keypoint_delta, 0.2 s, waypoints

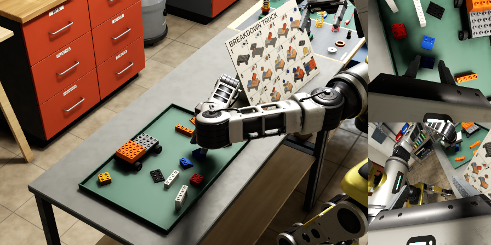R 411 818 1508, -38 48 -79, -71 40 58, 110. L 37 1099 1264, -39 89 -25, -53 1 85, 45. Base. Camera 1989, -1 62 78, 100 1 0

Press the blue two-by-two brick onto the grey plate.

R500500500 L500508499499499502500500502 B500500500
